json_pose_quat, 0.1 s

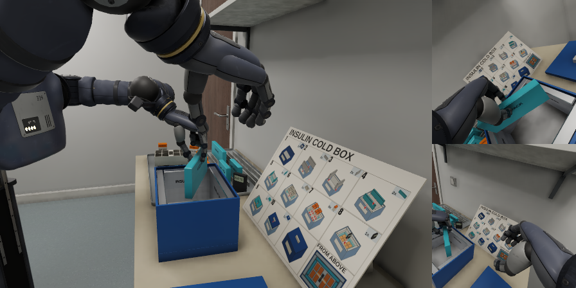R 685 -310 370, -5 47 -88, 78 57 26, 44, tips 15 17 124, 21 76 125, 4 76 125, -13 76 121, -27 79 109. L 590 -23 209, 21 -1 -98, -98 5 -21, 6, tips 16 -32 125, 16 -60 125, 7 -45 62, -10 -43 56, -22 -42 51. Base. Camera 723 -671 435, -12 95 -27, 99 13 2
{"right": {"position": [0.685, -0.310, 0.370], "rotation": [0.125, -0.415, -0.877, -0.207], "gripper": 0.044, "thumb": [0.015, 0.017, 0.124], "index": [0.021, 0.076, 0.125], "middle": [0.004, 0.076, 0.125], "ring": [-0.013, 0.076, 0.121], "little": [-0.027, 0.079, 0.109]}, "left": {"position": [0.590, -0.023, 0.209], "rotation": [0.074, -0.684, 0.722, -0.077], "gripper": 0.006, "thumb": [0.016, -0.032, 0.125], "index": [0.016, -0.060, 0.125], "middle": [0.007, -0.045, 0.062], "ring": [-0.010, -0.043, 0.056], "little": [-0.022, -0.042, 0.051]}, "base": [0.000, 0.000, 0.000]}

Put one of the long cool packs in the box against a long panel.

{"right": {"position": [0.685, -0.309, 0.370], "rotation": [0.124, -0.414, -0.877, -0.207], "gripper": 0.043, "thumb": [0.015, 0.018, 0.124], "ring": [-0.012, 0.077, 0.121]}, "left": {"position": [0.590, -0.022, 0.169], "rotation": [0.084, -0.692, 0.712, -0.080], "gripper": 0.000, "thumb": [0.017, -0.048, 0.120], "index": [0.018, -0.047, 0.121], "ring": [-0.011, -0.043, 0.056], "little": [-0.022, -0.041, 0.051]}}
